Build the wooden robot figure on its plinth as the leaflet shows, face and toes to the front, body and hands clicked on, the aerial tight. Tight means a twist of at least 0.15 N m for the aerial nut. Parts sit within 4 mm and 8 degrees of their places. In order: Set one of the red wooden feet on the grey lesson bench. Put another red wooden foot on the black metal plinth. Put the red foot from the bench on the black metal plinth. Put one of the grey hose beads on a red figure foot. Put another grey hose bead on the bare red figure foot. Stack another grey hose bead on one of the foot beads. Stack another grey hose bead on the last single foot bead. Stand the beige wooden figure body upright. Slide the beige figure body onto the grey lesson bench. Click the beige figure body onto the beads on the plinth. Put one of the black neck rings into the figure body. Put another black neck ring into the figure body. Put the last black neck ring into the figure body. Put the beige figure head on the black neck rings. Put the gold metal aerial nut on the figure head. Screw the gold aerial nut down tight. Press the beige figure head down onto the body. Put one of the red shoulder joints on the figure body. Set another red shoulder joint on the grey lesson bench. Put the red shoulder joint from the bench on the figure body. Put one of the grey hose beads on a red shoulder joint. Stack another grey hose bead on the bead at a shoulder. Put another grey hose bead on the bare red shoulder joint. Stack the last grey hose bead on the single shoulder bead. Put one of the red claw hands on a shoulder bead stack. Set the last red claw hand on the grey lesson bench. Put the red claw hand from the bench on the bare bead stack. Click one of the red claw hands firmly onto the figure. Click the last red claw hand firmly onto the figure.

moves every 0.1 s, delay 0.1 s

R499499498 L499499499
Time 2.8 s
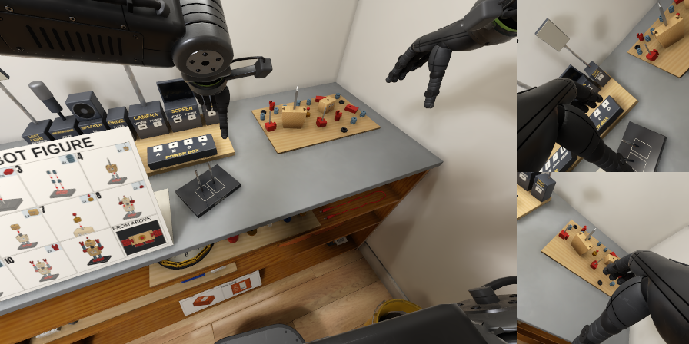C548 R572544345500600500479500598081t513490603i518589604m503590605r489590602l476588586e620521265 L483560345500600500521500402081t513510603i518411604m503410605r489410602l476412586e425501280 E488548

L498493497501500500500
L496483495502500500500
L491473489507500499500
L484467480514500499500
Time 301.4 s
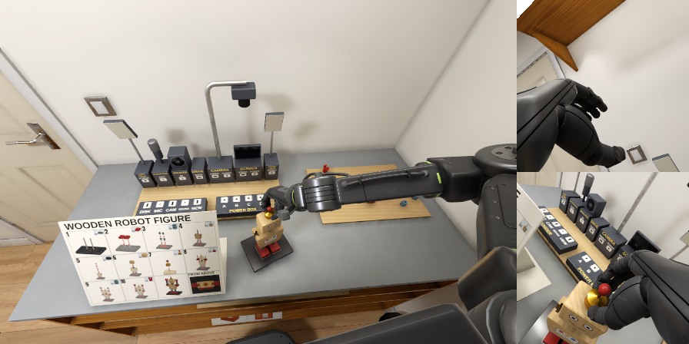C548 R510627330477597489458501591017t512524604i521555605m505554605r492535547l482535543e603562305 L392541314502559580526577442050t513492604i517429606m503430605r489429602l477428592e378569202 E488548

R501499498501536500500
R501499498501529500500
R501499498501518500500
hold
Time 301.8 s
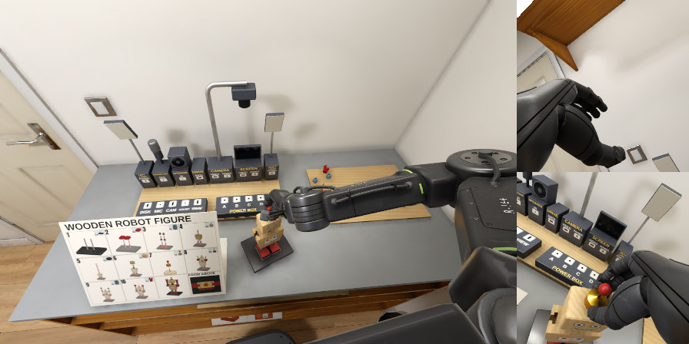C548 R510628330474597499497500600017t512524604i521555605m505554605r492535547l482535543e598567308 L392542314502559580526577442050t513492604i517429606m503430605r489429602l477428592e379569201 E488548

hold
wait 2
R501499499t501506499i499495499m500498500
R501498499500498500500t499500500i500499500m500499500
R501498500500490500500t500499500i500501500m500501500
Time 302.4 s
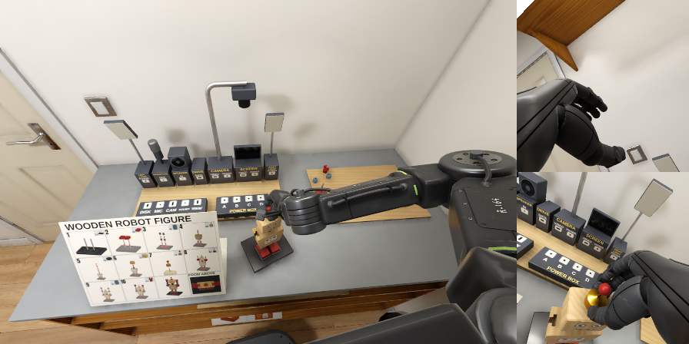C548 R510628330474597501502500600018t512524604i521555605m505554605r492535547l482535543e596569309 L392541314502559580526577442050t513492604i517429606m503430605r489429602l477428592e379569201 E488548

R501498500500480500500t500499500i500502500m500502500e513486494
R501499501500465500500t501499500i500502500m500503500
R501499501500452500500t500498500i500503500m500503500
R501499500499444500500t500497500m500503500
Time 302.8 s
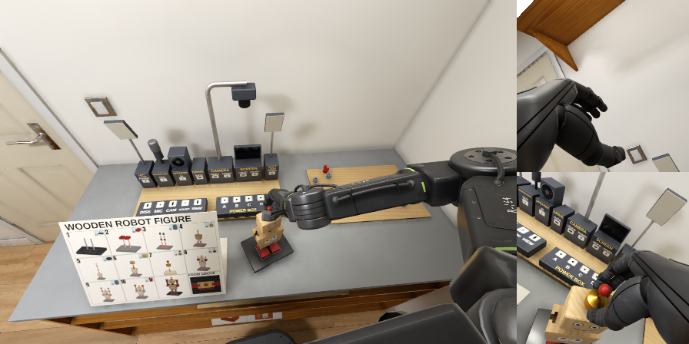C548 R510627330475597496483500599022t512522605i521557606m504556605r492535547l482535543e599565308 L392541314502559580526577442050t513492604i517429606m503430605r489429602l477428592e379569201 E488548

R500498500499441501500i500502500r500500501l500500501e502461503
R499497501500447502500m500502500r500498502l500500502
R499497504501454502500l500500502e482459516 Le500499501
R499497505501459501500t501499500i499501500r500498503l500500502e486484511
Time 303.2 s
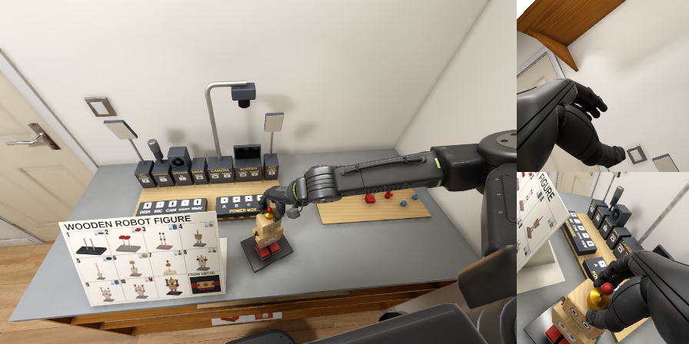C548 R510628329484597480427502568028t512519605i521560606m504559605r492534548l482534544e601554307 L392541314502559580526578442050t513492604i517429606m503430605r489429602l477428592e378569201 E488548

R499498504501457501500m501500500r500501504l500500502
R498498501500450501500r500501504l501498503
R498498498499444502500
R497497498499440502500r500500502l500499502
